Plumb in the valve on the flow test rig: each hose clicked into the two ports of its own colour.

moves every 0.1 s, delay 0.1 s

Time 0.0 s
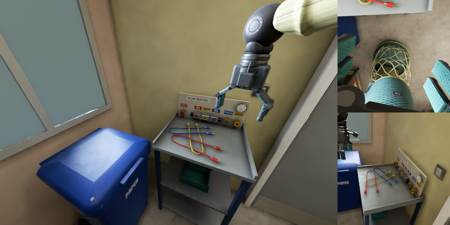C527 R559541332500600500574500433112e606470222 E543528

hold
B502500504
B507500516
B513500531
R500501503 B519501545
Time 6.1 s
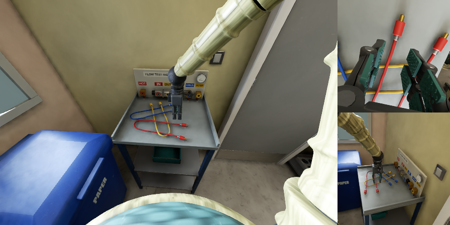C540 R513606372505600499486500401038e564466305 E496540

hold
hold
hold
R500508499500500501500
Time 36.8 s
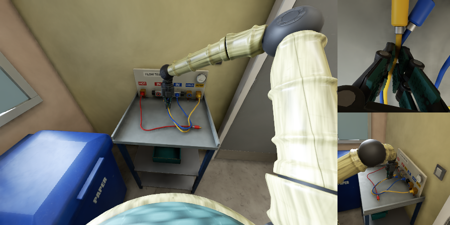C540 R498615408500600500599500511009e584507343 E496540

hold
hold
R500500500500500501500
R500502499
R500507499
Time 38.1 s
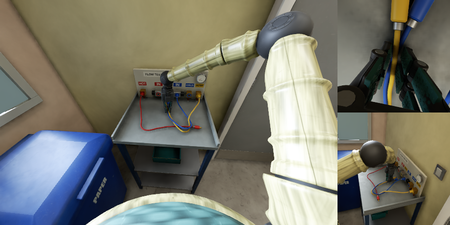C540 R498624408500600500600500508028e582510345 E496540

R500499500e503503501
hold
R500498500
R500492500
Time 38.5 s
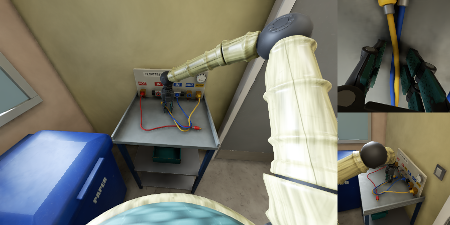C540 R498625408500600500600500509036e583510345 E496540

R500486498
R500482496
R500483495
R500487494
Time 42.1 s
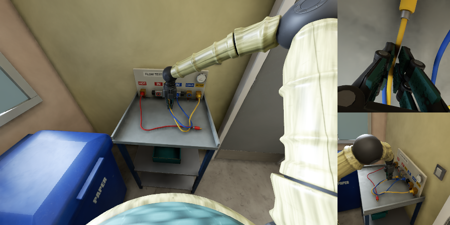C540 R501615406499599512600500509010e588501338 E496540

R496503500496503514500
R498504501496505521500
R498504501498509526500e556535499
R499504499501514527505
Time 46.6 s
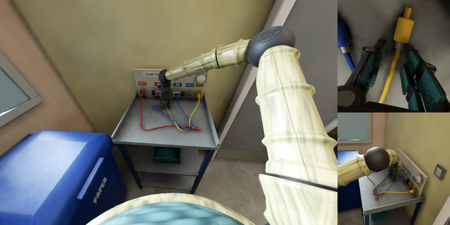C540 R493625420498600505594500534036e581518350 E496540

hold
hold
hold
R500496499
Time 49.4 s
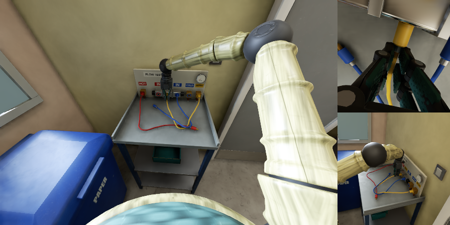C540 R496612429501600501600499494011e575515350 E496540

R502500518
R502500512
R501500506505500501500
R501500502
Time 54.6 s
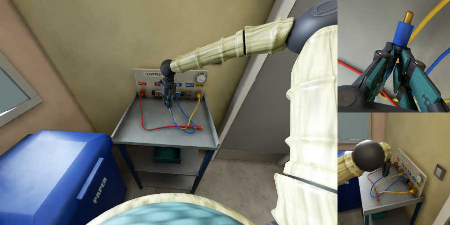C540 R501605394498600504588500547011e596504337 E496540

R548505477500516499500e537492475
R549506494500516499500e533498480
R543508519499517499500e521505491
R535509538500517499500e507509502
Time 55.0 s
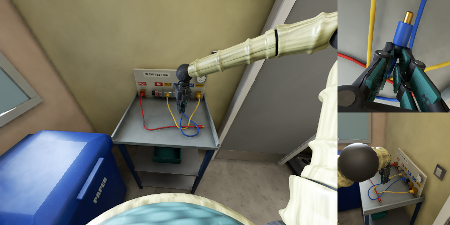C540 R521607388498600505597500523011e612500326 E496540

R528510547500516499500e499511509
R525508547501515499500e496511512
R522507542501512499500
R518506536501508500500
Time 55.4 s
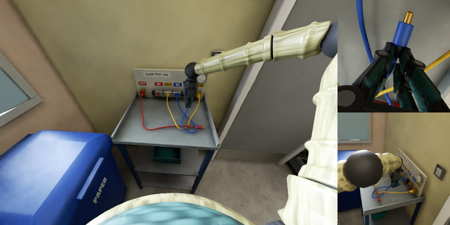C540 R534611408500600504600500499011e614505329 E496540

R512504526501504500500
R508502517
hold
R500500502
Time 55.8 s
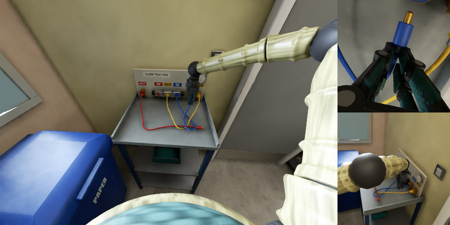C540 R539613418500600505600500494011e612508332 E496540

hold
hold
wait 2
R498498502
R497498505
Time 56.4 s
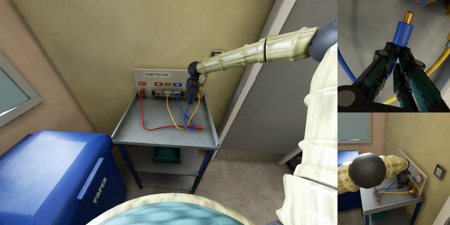C540 R539613418500600505600500494011e612509332 E496540

R498499506
R500500507e499505504
R500500507e499506504
R500502507
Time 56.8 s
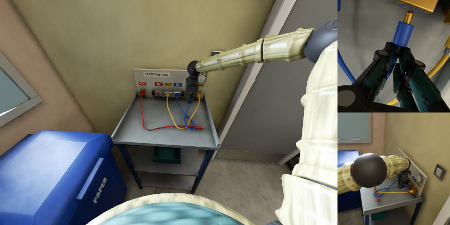C540 R538612421500600505600500494011e611510334 E496540

R500501508
R500499510
R501499515
R501499519
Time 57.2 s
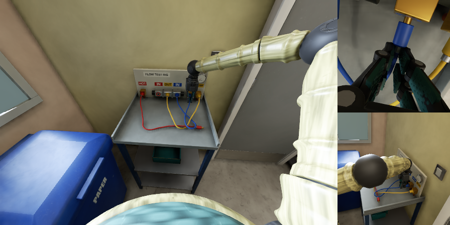C540 R538613424500600504600500494011e610511336 E496540

R502500521
R502501522
R501500519
R501500517
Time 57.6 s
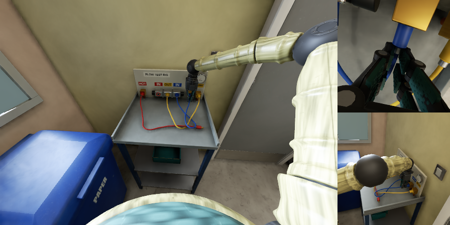C540 R538612427500600501600500494011e608513339 E496540

R500500512
R500500506e505498496
R500500502
R499500499
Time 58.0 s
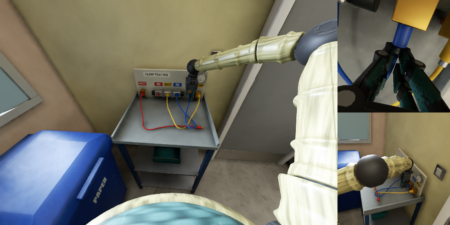C540 R538612425500600503600500494011e608512337 E496540

R500500499
hold
hold
R499499499501500500527
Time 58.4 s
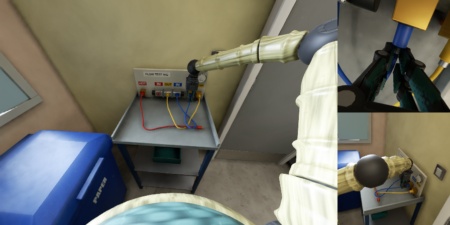C540 R539612425500600504600500494011e609511336 E496540

hold
hold
hold
R500497499
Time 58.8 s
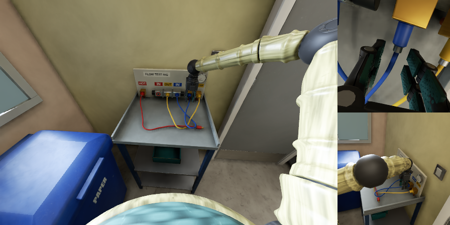C540 R539612425500600505600500494038e609511336 E496540

R499492497
R499484492
R500476485500500500497e508487487
R502474475500504499500e512483481
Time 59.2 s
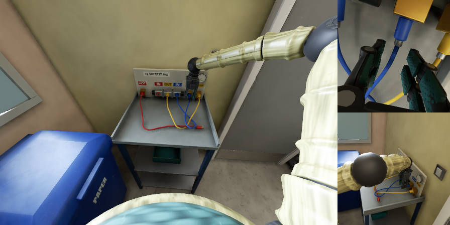C540 R539608422500600505600500494038e610509334 E496540

R504479466500511500500
R506487460500520500500
R508494457499530500500e507474473
R508500455499537500500e504474473
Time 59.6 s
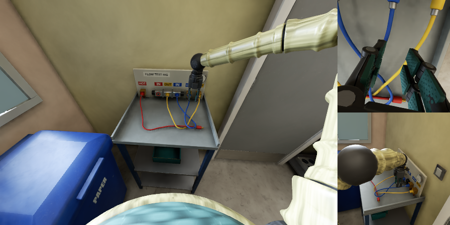C540 R541600405501600505594500466035e616497321 E496540

R509503455499540499500e500473473
R509503455499541499500e496473473
R508503456499541500500e494472473
R508506456499540500500e490472474
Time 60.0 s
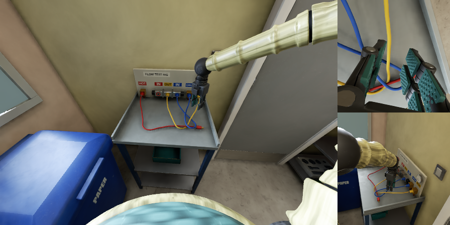C540 R545602386504600503558501418035e615485308 E496540

R509509458499540499500e487474476
R508512462499540499500e483477480
R506514469500538499500e479479486
R504514477500532499500e479484492
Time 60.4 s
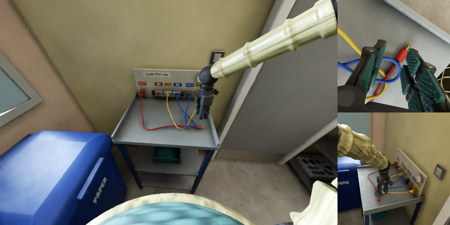C540 R549607370505600501502500400035e608475300 E496540

R502511486499523500500
R501506493499513500500
R501502497500505500500
hold
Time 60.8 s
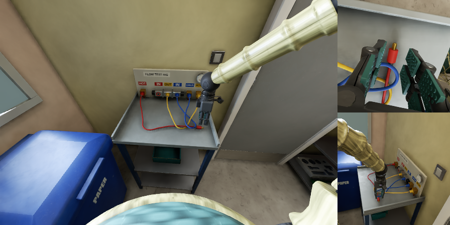C540 R550610365505600499479500402035e603471298 E496540

R499500500
hold
hold
R502507499500497501500
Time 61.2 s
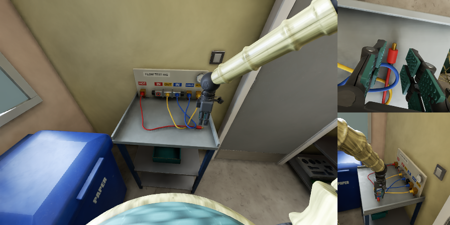C540 R550610365505600499479500402035e603472298 E496540

R503515499500494503500
R503524499501494504500e513514512
R502529500501495503500e509515516
R500525499500497502500e502511515
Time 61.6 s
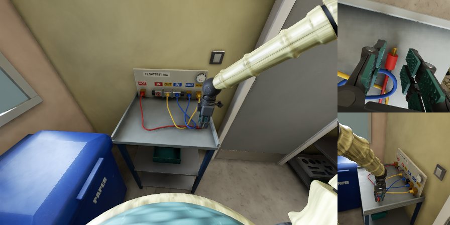C540 R551620365501600500487500401035e607477304 E496540

R499517500e497506511
R500508499e497502505
R500502499e499500501
hold
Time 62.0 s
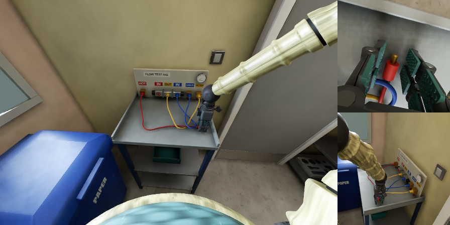C540 R551625365500600500488500401035e606478307 E496540

R499500500500500500481
hold
hold
R500499500
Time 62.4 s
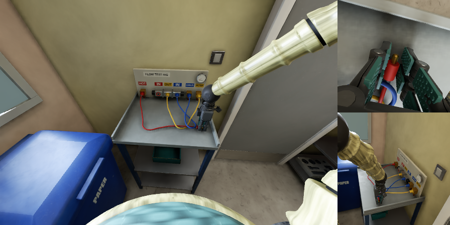C540 R551625365500600500488500401020e606478307 E496540

R500499499
R500499494500503500500
R500499487500506500500
R499498478500511499500e489487489
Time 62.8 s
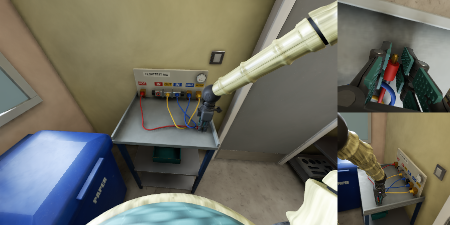C540 R551625363500600500485499401020e606478306 E496540

R499498472500515499500e482482485
R499499469500517499500e468476484
R499500470500516500500e458474484
R499500477500512500500e463480488
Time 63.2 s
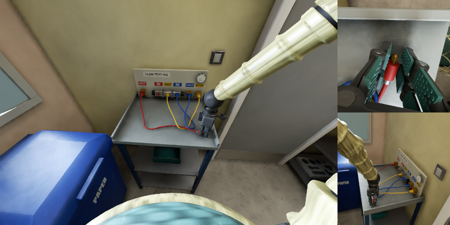C540 R551624352500600500463500407020e598470300 E496540

R500501485499508500518e476489493
R501501493499504500500e489496497
Re498499500
hold
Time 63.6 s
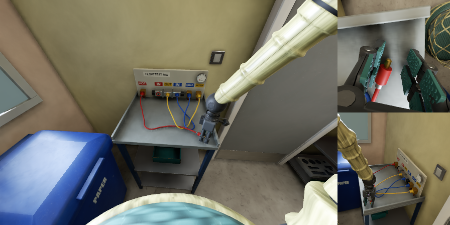C540 R551625346500600500454500411038e586464296 E496540

R499499501
R495500503500500499500
R491500505499500499500e483499505
R484500508499500498500e473498508
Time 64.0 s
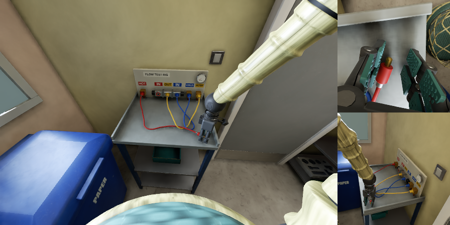C540 R550625347500600500454500411038e585464297 E496540

R480499510499500498500e466498509
R479500511499500498500e464499509
R480500511499500498500e471501509
R484500509
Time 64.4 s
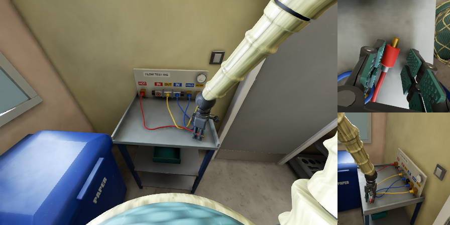C540 R542625351504600498454500411038e571463300 E496540

R490500506
R496500502500500500500
hold
R499500500
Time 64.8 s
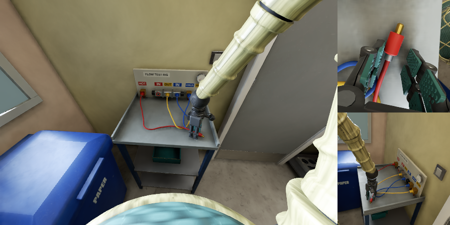C540 R538625353505600498453500411038e566464302 E496540

hold
hold
R496498504501500501500
R492497507501500502500
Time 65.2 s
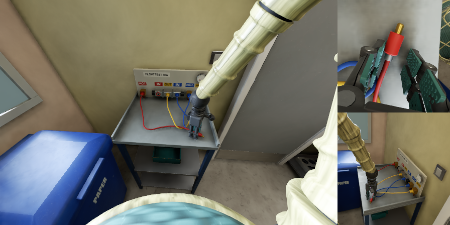C540 R537625354504600498453500411038e566464302 E496540

R491497509501500503500
R492497508502500503500
R495498505
hold
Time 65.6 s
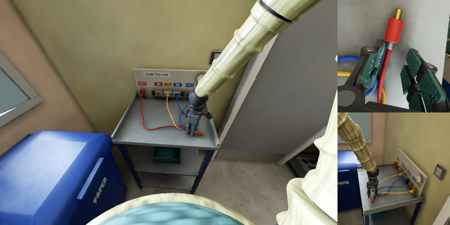C540 R534623357501600500454500411037e567465303 E496540

hold
hold
hold
R499500500500500501462
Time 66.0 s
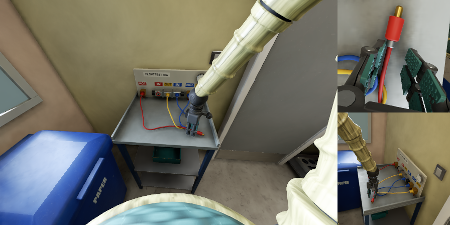C540 R534623357500600500454500411037e567465303 E496540

hold
R499494501500500500500
R499485501
R498472502500497500500e514491480
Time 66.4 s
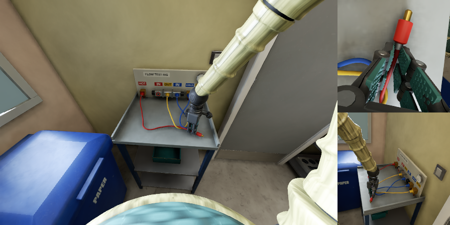C540 R534621357500600500454500411011e569463301 E496540

R497461503500493500500e522489474
R497453504500486499500e528490471
R496448504500479499500e532492472
R494448507499475498500e532496478
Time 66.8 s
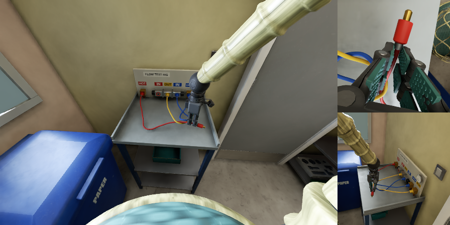C540 R533604358501600500468500405011e577460292 E496540

R490450511499472498500e528501488
R479463521499472499500e516507506
R469476530500472499500e502511523
R463492535500472498500e492516536
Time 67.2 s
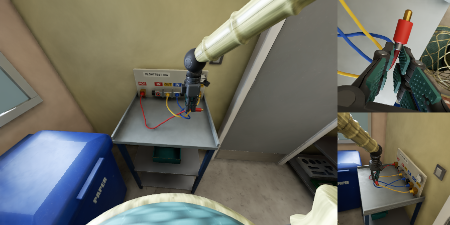C540 R524585367504600500513500401011e587461291 E496540

R462503537500472499500
R462507537501472500500
R462508537501472500500
R461508537502472500500e483524540
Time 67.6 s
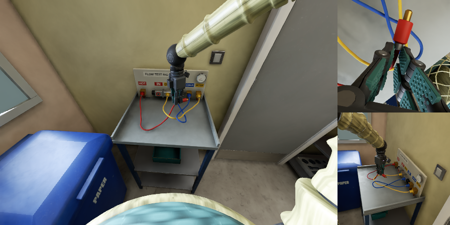C540 R510586380506600502548499412011e581468304 E496540

R461508537502472500500e484526539
R462510537502472500500e482527537
R463512537502472500500e481529536
R466518537502472500500e483531535
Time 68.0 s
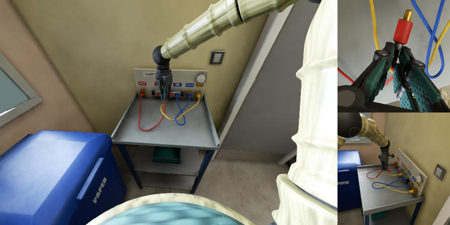C540 R491590398506600507583499444011e571482325 E496540

R471524537502472500500e485534535
R478531535502473500500e489535533
R483535532502475501500e492536530
R487535527502480501500e493532525
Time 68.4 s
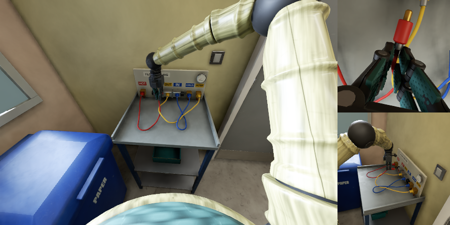C540 R481603413503599510598499481011e565497339 E496540

R490530523502486501500e493527519
R494521516502493501500e494518513
R496513509
R498506504
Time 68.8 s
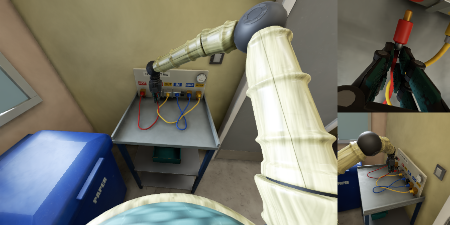C540 R478613421501599512600500494011e562506345 E496540

hold
R500500500500500500500
hold
R499499500
R498497502
